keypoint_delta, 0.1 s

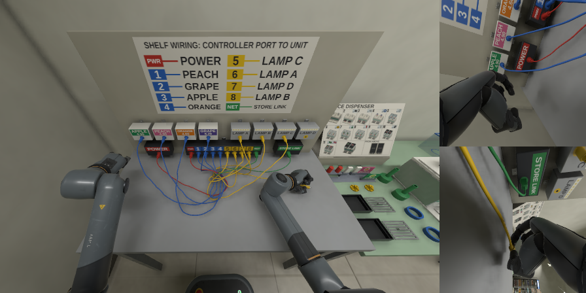R 398 603 353, 73 65 -22, 47 -24 85, 0, tips 16 34 107, 25 56 110, 6 44 68, -13 41 60. L -414 481 354, -52 81 27, -23 18 -96, 16, tips 17 -24 108, 26 -68 109, 6 -44 75, -13 -40 66. Base. Camera 622, 0 70 71, 100 0 0

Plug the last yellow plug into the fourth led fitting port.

R500499500t503508496i499490493m500500497r500501497 L500500500t500501500i500501500m500500500r500500500 B500500500
